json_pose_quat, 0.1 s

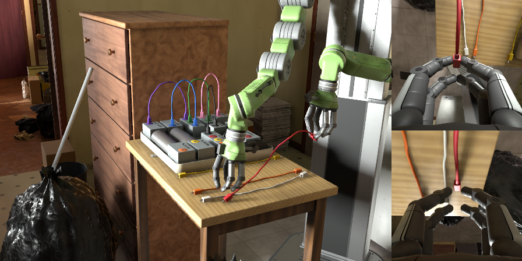R 634 -170 56, 16 -9 -98, 47 88 -1, 14, tips 18 -15 146, 18 15 146, -18 15 146, -18 -15 147. L 315 1 170, 12 -6 -99, -47 -88 0, 10, tips 18 12 147, 18 -13 147, -18 -6 144, -18 6 144. Base. Camera 1697 431 636, -79 -53 -31, -56 83 0
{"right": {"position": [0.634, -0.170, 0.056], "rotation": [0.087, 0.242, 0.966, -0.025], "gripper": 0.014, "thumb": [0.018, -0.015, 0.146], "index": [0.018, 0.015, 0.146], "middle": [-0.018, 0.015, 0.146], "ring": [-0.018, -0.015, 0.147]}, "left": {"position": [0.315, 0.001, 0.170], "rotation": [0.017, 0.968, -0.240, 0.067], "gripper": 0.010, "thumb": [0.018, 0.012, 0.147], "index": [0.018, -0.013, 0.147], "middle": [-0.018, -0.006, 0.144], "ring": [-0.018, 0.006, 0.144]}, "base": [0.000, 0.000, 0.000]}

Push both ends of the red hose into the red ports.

{"right": {"position": [0.633, -0.167, 0.042], "rotation": [0.091, 0.238, 0.967, -0.020], "index": [0.018, 0.015, 0.147], "middle": [-0.018, 0.014, 0.146], "ring": [-0.018, -0.015, 0.146]}, "left": {"gripper": 0.000, "thumb": [0.018, 0.006, 0.144], "index": [0.018, -0.004, 0.143], "middle": [-0.018, -0.004, 0.143], "ring": [-0.018, 0.003, 0.143]}}
